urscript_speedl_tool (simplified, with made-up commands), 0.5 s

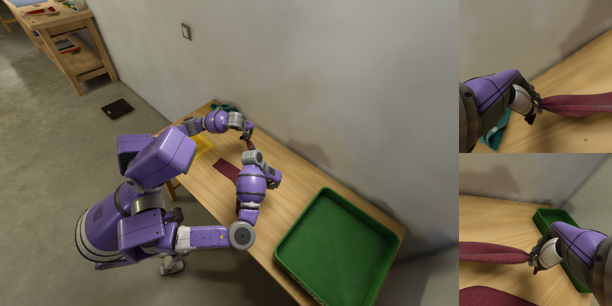R 221 858 492, 1 100 0, 99 -1 -14, 0, tips 15 36 125, 21 51 126, 3 51 126, -12 47 122. L 127 859 779, 1 100 1, -67 1 -75, 2, tips 14 -35 126, 24 -52 126, 4 -53 126, -12 -47 122. Base. Camera 1778, 3 79 61, 100 -3 0

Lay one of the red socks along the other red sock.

right: speedl(in_tool([-0.028, -0.034, -0.010, 0.01, 0.01, -0.10]), a=5)
right: rq_move(255)
right: set_thumb([0.000, 0.000, 0.000])
right: set_index([0.000, 0.000, 0.000])
right: set_middle([0.000, 0.000, 0.000])
right: set_ring([0.000, 0.000, 0.000])
left: speedl(in_tool([-0.028, 0.066, -0.010, -0.01, 0.00, -0.09]), a=5)
left: rq_move(255)
left: set_thumb([0.000, 0.000, 0.000])
left: set_index([0.000, 0.000, 0.000])
left: set_middle([0.000, 0.000, 0.000])
left: set_ring([0.000, 0.000, 0.000])
set_base([0.000, 0.000, 0.000])
